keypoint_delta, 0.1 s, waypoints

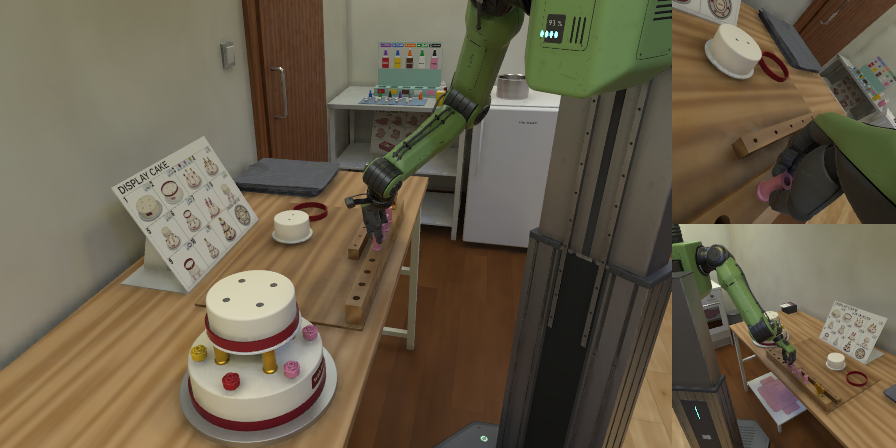R 86 580 1112, 17 98 3, -22 0 98, 11, tips 15 32 124, 23 59 125, 6 57 125, -10 40 64. Base. Camera 676, -1 44 90, 100 3 0

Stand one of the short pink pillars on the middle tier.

R500500500497499510502499488t501511497i499494498m500496498r500500498 B500500500
